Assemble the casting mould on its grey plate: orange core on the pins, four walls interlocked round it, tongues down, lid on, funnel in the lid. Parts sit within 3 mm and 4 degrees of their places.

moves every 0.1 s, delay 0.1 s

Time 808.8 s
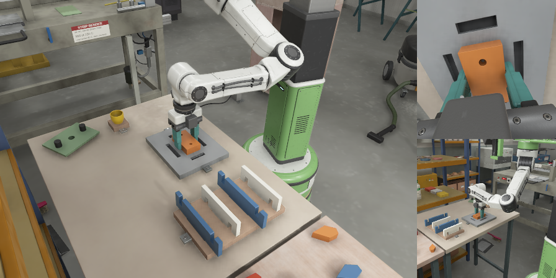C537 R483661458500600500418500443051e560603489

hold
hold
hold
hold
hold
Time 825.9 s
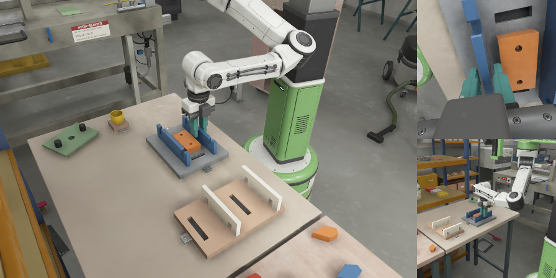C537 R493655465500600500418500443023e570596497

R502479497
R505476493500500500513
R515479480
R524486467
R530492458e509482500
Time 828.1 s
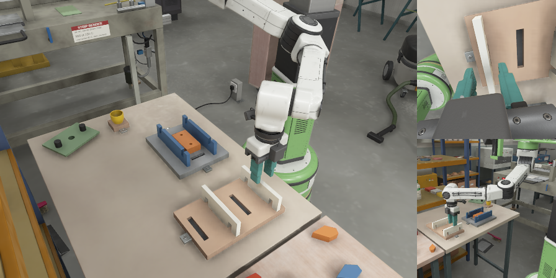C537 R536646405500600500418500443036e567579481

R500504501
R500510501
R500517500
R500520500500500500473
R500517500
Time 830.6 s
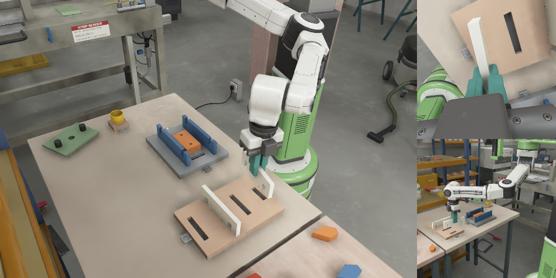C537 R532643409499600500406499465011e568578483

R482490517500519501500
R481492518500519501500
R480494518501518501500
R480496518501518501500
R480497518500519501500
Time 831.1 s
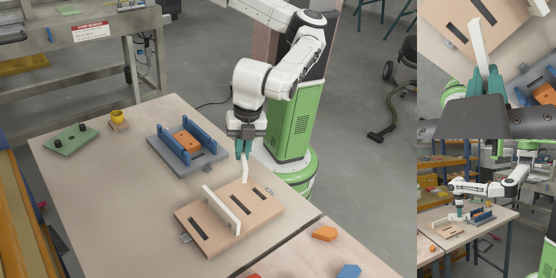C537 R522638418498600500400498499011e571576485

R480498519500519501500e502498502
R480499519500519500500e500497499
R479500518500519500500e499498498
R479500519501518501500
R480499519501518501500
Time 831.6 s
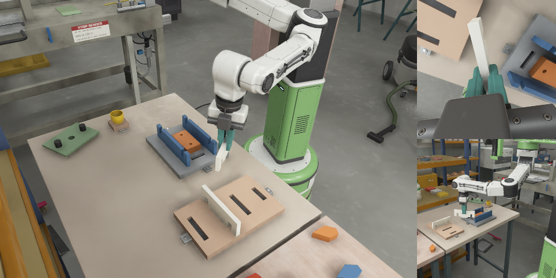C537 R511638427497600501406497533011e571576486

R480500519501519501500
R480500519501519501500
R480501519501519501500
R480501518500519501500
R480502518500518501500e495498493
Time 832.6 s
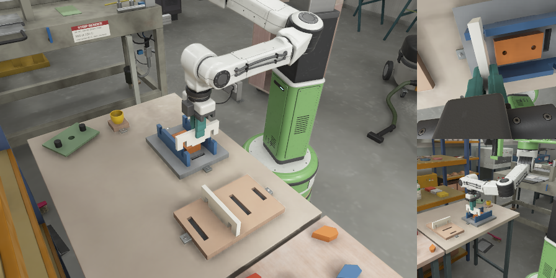C537 R493641444497600505441494581011e567577481

R500499500
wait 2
R500504500
R500509500
R500514500
R500516500
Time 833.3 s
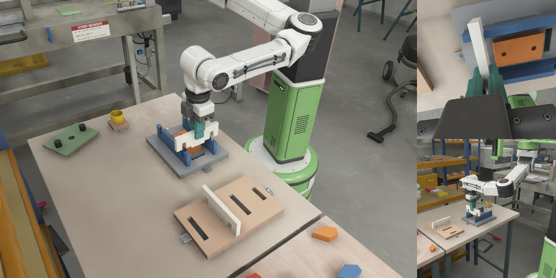C537 R493643445497600505443494582011e567578481

R500518501
R501519501
R501518500498500498500
R501517500495500497500
R501516501
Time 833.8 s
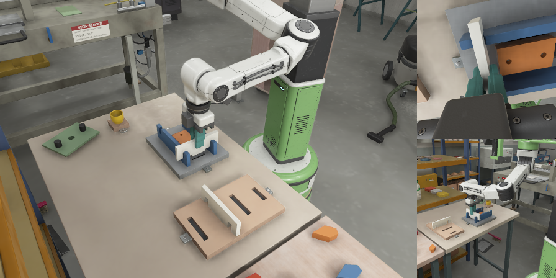C537 R493651444498600504443496582011e566582481

R501513501498500499500
R500511500
R500510500
R500511500
hold
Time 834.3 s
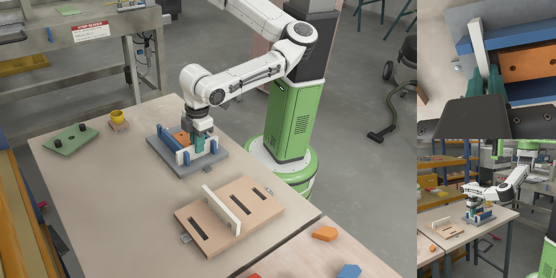C537 R493655444500600500443500582011e565584482

hold
R500506500
R500502500500500500512
R500501500
hold
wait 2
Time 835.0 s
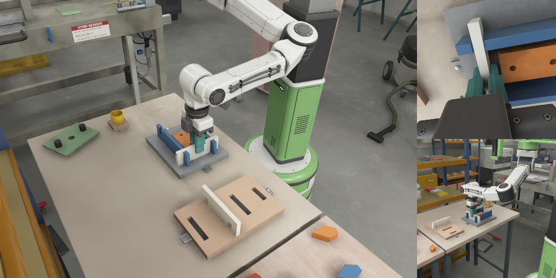C537 R493656444500600500443500582016e565584482

hold
hold
hold
R500493500
R500485500e502489497
R500476500500502500500
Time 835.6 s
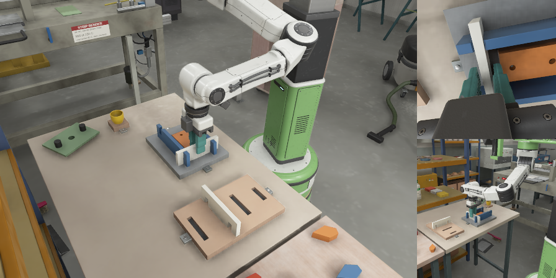C537 R493654444500600500442500582023e565584482

R500473499500505500513
R502478491500510500500
R505486483500515500500
R506493476500519500500
R507497474500520500500
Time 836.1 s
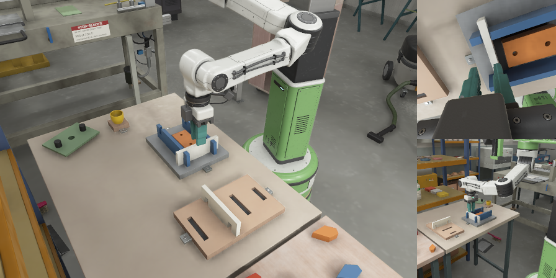C537 R494643440500600500457500590025e566576479

R507499473500520500500
R507500473500520500500
R507500473500520500500
R507500473500520500500
R507499473499520500500e492492490
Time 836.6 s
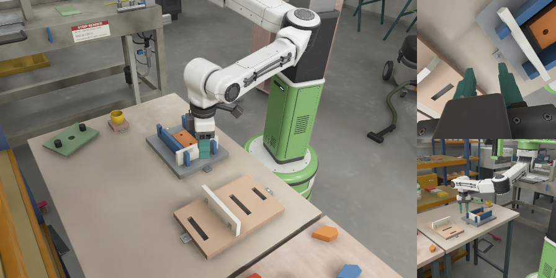C537 R498643425500600501493499600036e563573475

R507500473499520500500
R508500473500520500500
R507500473500520500500
R507499473499520500500
R507500473499520500500
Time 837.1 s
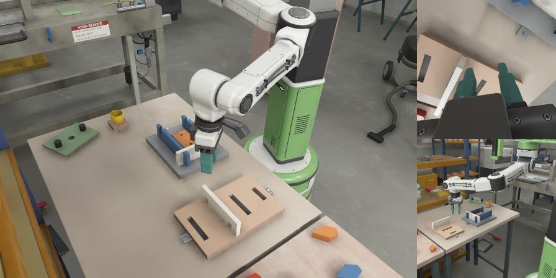C537 R502643411500600501529499596036e558570470

R507500473500519500500
R507500474500520500500
R507499474499520500500
R507500473499520500500e485495488
R507502473500520500500
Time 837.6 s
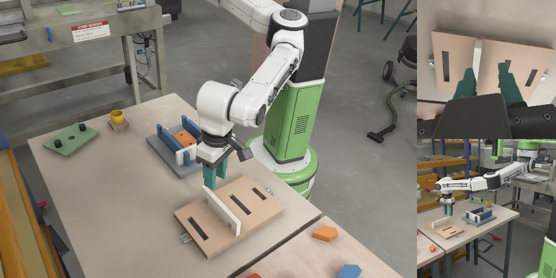C537 R505643397500600500561500579036e552570465

R507503474500519500500
R505506480499516500500
R503508487499513500500
R502506494
hold
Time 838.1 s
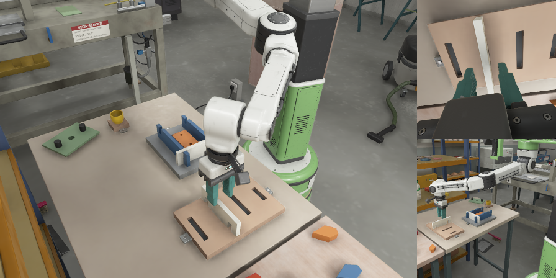C537 R508646386500600500581500558036e544571459

R500500500500501500500
hold
hold
hold
R500503500
R500509500
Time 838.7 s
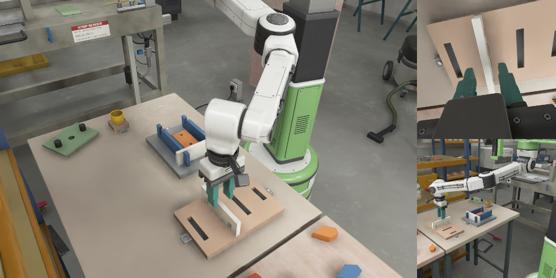C537 R508646386500600500582500557036e543571459

R500516500
R500519501500500500473
R500516501
R500511500
R500506500
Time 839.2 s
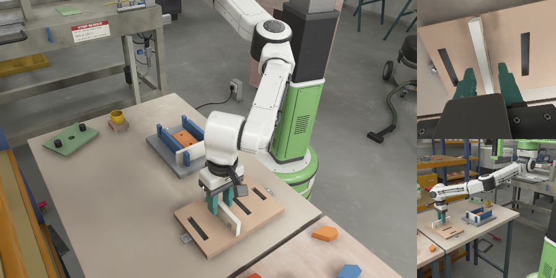C537 R508654386500600501582500557034e541576459

hold
hold
R500499500500500499488
hold
hold
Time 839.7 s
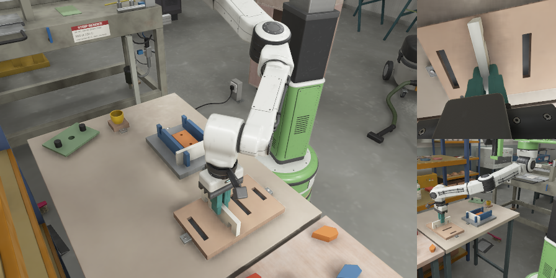C537 R508655386500600501582499557011e541576459

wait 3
R500494500
R500487500499499500500
R500476502499494501500
R498468506500490501500e512481502
R494466515501485500500e516477505
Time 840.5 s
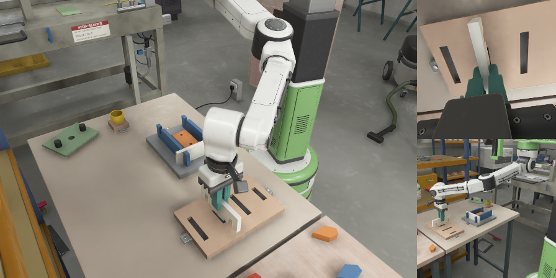C537 R508650386500600500580500560011e543574460

R490470525501482500500
R487481534500481500500
R485490539500481500500
R483498541501480500500
R483500541501480501500e514501511
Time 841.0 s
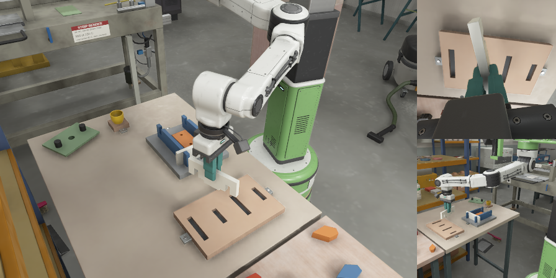C537 R503638400500600499558500582011e553566465

R483500541501480501500e513501511
R484499541501480500500e512500510
R484500541501481500500
R483500541500481500500
R483500541500480500500
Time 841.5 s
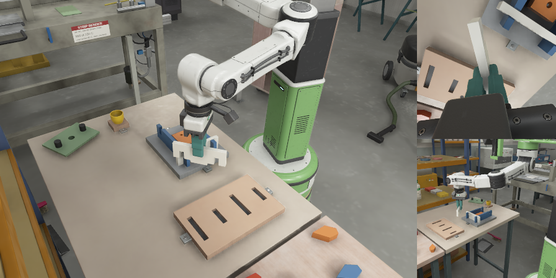C537 R494638421500600500525500597011e560567470

R483500541501480500500
R484500541501480500500e503506504
R484500541500480500500e501504502
R483499541500480500500
R483499541501481500500
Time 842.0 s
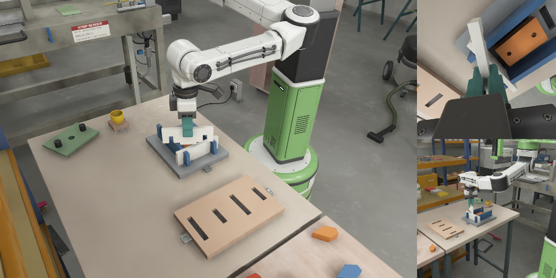C537 R485638443500600500489500599011e562570473

R483500541501481501500
R484500540500480501500
R484501540500480500500
R485504537501482500500
R489507527501486500500e490513496
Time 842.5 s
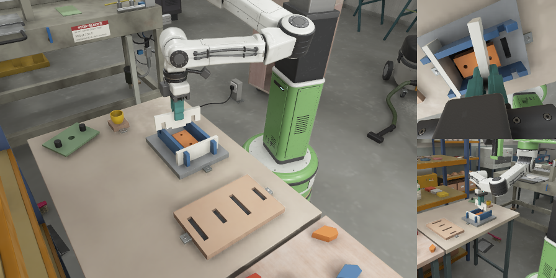C537 R476638464500600499455500589011e559577472

R494507516500491500500
R497504507500495500500
hold
R500500500
hold
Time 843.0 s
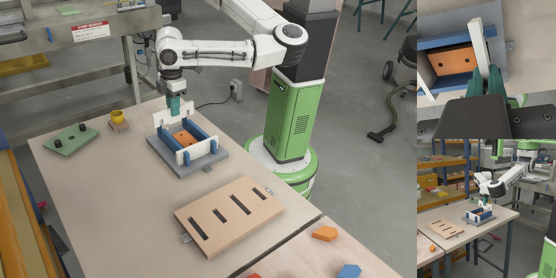C537 R473641472500600500442500582011e556582471

hold
R500502500
R501505501
R501511501
R500515500
R500518500
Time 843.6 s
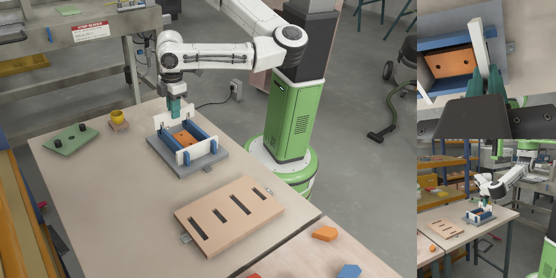C537 R473644473500600500442500582011e556583472

R500519501
R501519501
R500518500
R501518500
R501515501
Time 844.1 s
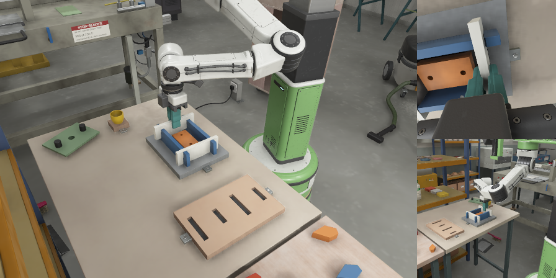C537 R473653472500600500442500582011e556588474

R500513501
R500510500
R500511500
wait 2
R500506500
R500501500500500500512
hold
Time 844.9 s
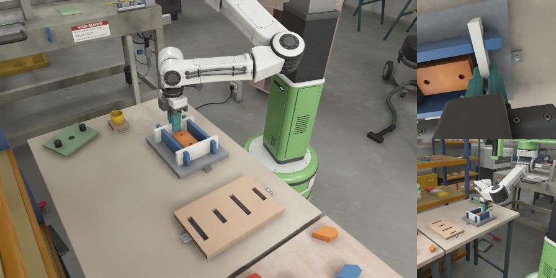C537 R473655472499600500442500582011e556589475

R500500501
hold
hold
hold
hold
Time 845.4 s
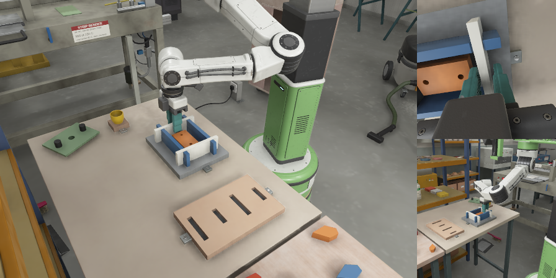C537 R473656473499600500442500582023e556590475

hold
R500494499
R500486499
R500476500500501500500
R497470501500503500523
R485473502500507500500
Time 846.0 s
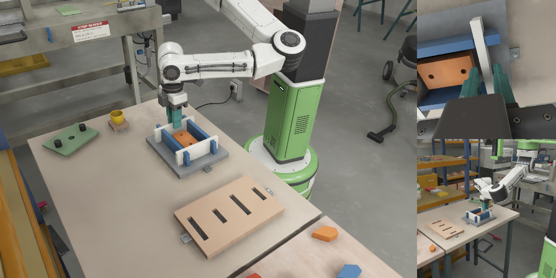C537 R473650472499600500443500582023e556587474

R470481503500512500500
R457491505500516500500
R450497505500518500500
R446499505500519500500e440498470
R446500505500519500500
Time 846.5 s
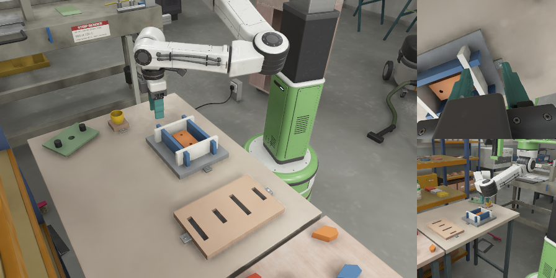C537 R459641474499600500459500591045e538584460

R446500505500519500500
R446500506500519500500
R447500506500520500500
R447500505500520501500
R447500505500519501500e445494498
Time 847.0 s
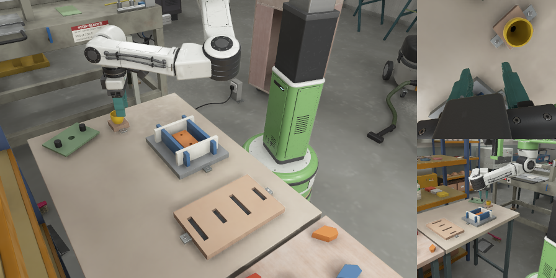C537 R428641477501600500497500600046e506583451

R446500505500519501500e446491500
R447502505499519500500
R450507505499519500500
R460519504500518501500
R473529502500516501500
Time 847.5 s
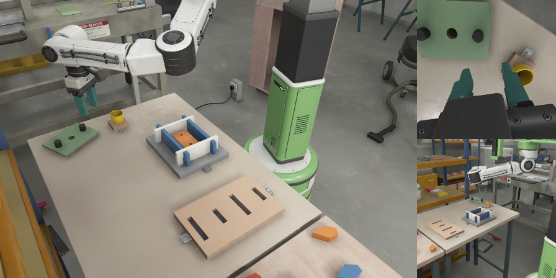C537 R400643479501600500532500595046e477580452

R487527501500511501500
R495519500500507501500
R500510499
hold
hold
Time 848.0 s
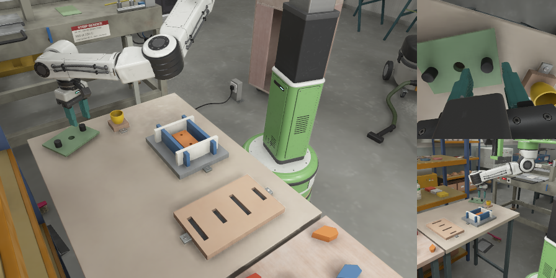C537 R392654480500600500549500587046e471585455

hold
R500503501
R500508501
R501514500e499504502
R501517500499500500472
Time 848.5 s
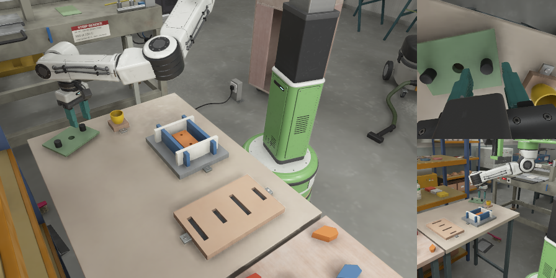C537 R392656480500600500549500587046e471586455

R500515500
R500511500500500500500
hold
hold
hold
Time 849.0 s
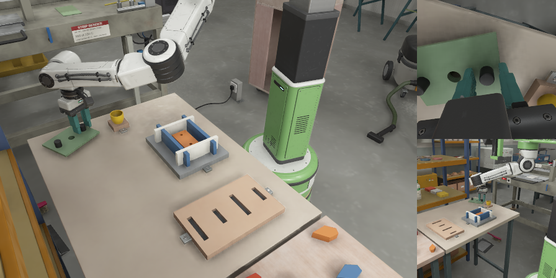C537 R393662480500600500549500587032e471588457

R500500500500500500486
hold
hold
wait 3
R500494500
R501487500500499500500
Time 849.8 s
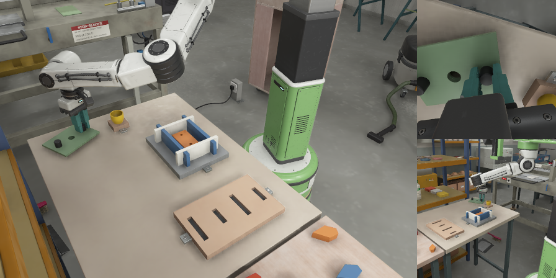C537 R393662480500600500549500587020e471588457

R503474500500495500500
R508463499499490500500
R521459497499485500500e520482488
R535462495500482501500e534484486
R547472493500480500500e545492488
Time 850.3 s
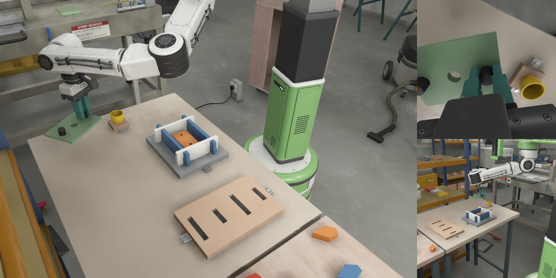C537 R399646479500600500533500594020e475583453

R553482493500480500500e552498492
R556491493500481500500e557501496
R557496492500481500500e560502500
R558499492500480499500e561504505
R558500493500480499500e562503509
